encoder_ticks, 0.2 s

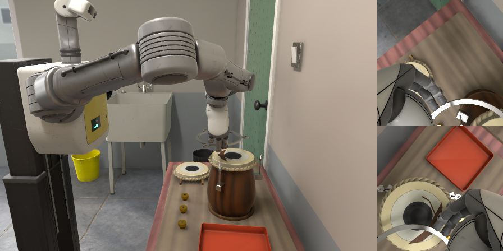R joints 100 53 -95 101 -69 63 -28, 550 -19 285, 1 76 -65, 0 -65 -76, 42, tips 14 21 134, 26 80 135, 8 80 135, -11 43 71. L joints 85 68 -79 104 -74 74 -38, 551 134 286, 0 -76 -65, 0 -65 76, 43, tips 14 -21 134, 26 -80 135, 7 -80 135, -11 -44 71. Torso joints 696. Base. Camera 481 -928 595, -4 96 -28, 100 4 -1
3185,2654,971,3198,1267,2765,1728,42,14,21,134,26,80,135,8,80,135,-11,43,71,3012,2817,1151,3233,1205,2888,1615,43,14,-21,134,26,-80,135,7,-80,135,-11,-44,71,696,0,0,2048

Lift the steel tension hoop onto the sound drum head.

3209,2599,966,3218,1262,2736,1801,27,14,21,134,25,75,134,7,75,134,-11,43,71,2992,2892,1149,3284,1218,2876,1581,28,14,-21,134,25,-76,135,7,-75,134,-11,-44,71,697,0,0,2048
